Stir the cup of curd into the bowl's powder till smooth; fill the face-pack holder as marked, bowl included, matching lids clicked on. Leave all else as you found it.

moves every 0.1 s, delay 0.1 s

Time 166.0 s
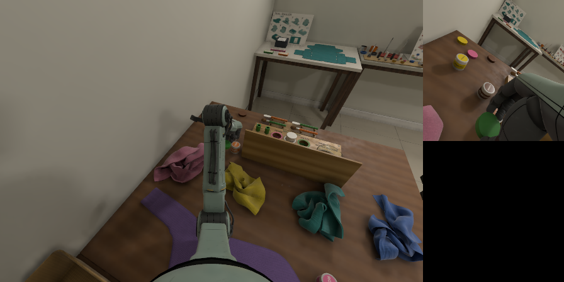C544 R512647398500600501555499583040t519525648i531584650m508583649r487551567e497650308 E500544

hold
R500496499e500496500
R500489499e500489500
R500481500t504527493e500482501
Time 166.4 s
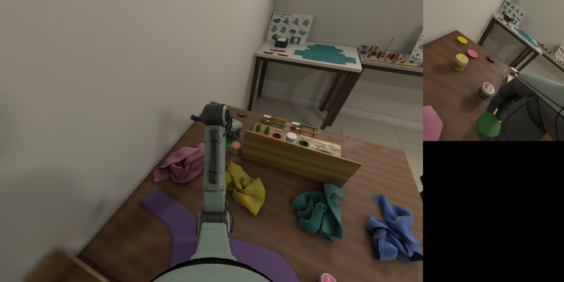C544 R512647398500600500555500583040t519525648i531584650m508583649r487551567e497651309 E500544

R500476500e500478502
R500475500e500477502
R500478500e500478501
R500480500e500479500
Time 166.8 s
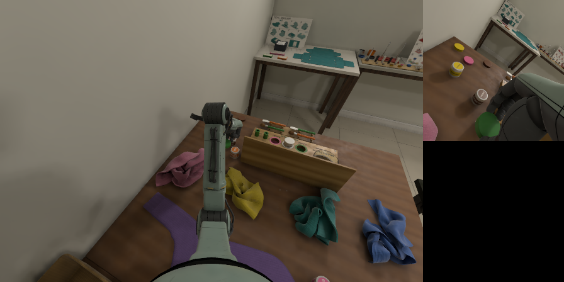C544 R512646398500600500555500583040t520525648i531584650m508583649r487551567e497650309 E500544

R500482500e500481499
R500488500e500485496
hold
hold
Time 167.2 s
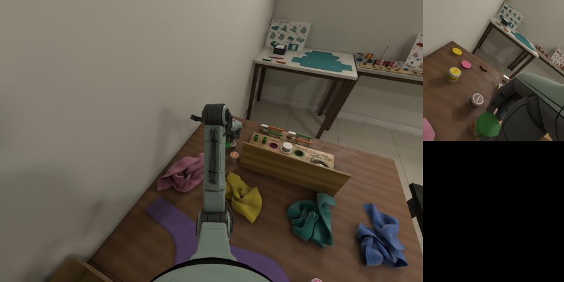C544 R512648398500600500555500583040t520525648i531584650m508583649r487551567e497650309 E500544

hold
hold
hold
B499500500
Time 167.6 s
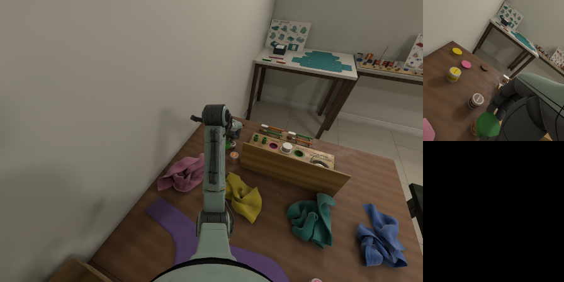C544 R512648398500600500555500583040t520525648i531584650m508583649r487551567e497650308 E500544

B494500498
B486500496
B477500494
B470500492
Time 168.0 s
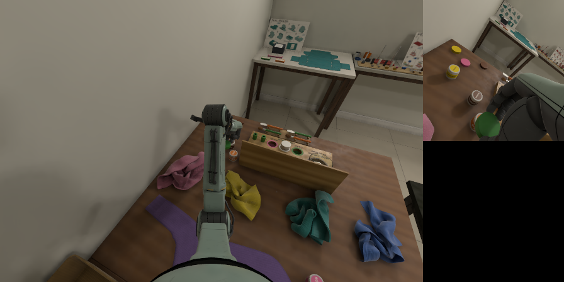C544 R512648398500600500555500583040t520525648i531585650m508583649r487551567e497650309 E500544

B463500490
B457501488
Rt502527493m499489497 B451501486
B447501487
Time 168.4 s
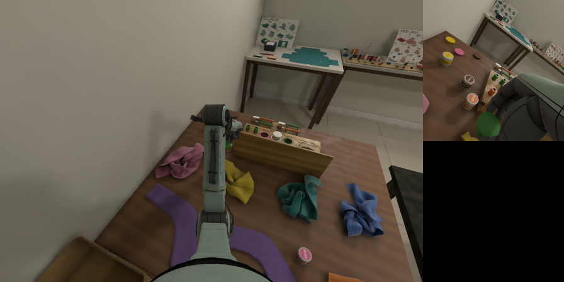C544 R512648398500600500555500583040t520525648i531585650m508583649r487551567e497650311 E500544

B443501486
B440501485
B439501485
B440501485
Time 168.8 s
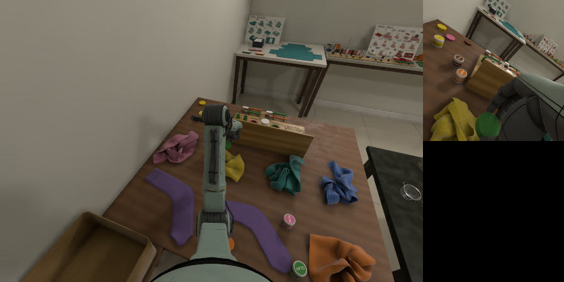C544 R512648398500600500555500583039t520525648i531585650m507583650r487551567e497650312 E500544

B441501484
B442501485
B445501486
B450501487
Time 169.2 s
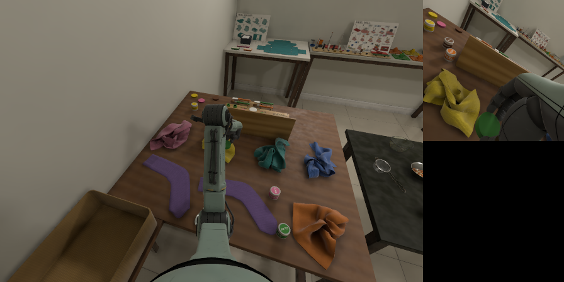C544 R512648398500600500555500583039t520525648i531585650m507583650r487551567e497650312 E500544

B455500489
B461500491
B468500491
B475500492
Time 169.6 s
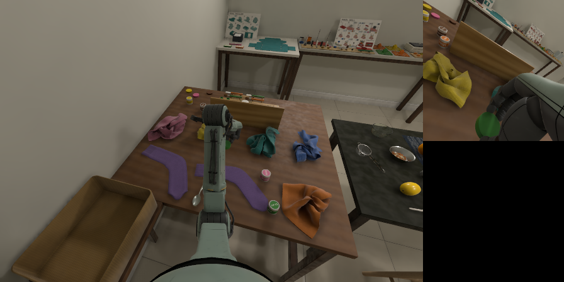C544 R512647398500600500555500583039t520525648i531585650m507583650r487551567e497650311 E500544

B483500495
B492500497
hold
hold
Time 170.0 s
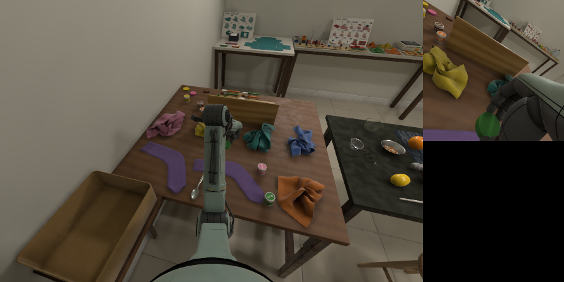C544 R512647398500600500555500583039t520525648i531585650m507583650r487551567e497650309 E500544

hold
hold
hold
Rt501526493
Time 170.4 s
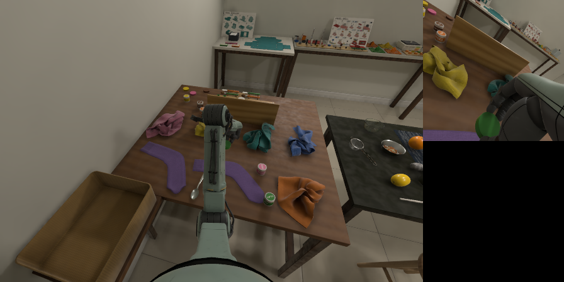C544 R512647398500600500555500583039t520525648i531585650m507583650r487551567e497650309 E500544

hold
hold
hold
R506501493
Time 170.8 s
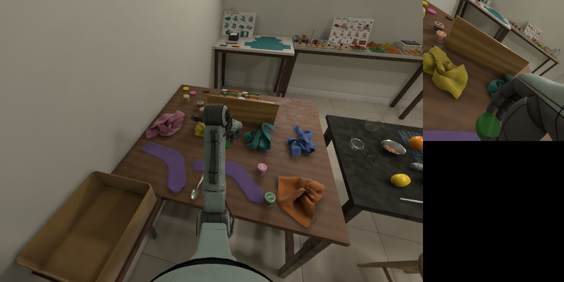C544 R512648398500600500555500583039t518526648i531585650m507583650r487551567e497650309 E500544

R514503486500499500500
R522505478
R529507470500499500500
R532508466500498500500t504526494m501489496
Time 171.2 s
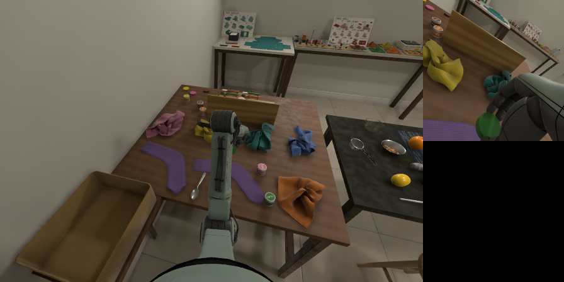C544 R519649390500600500554500584039t518526648i531585650m507583650r487551567e500653304 E500544

R534508465
R534509465499499500500
R534509465499498500500
R534508465
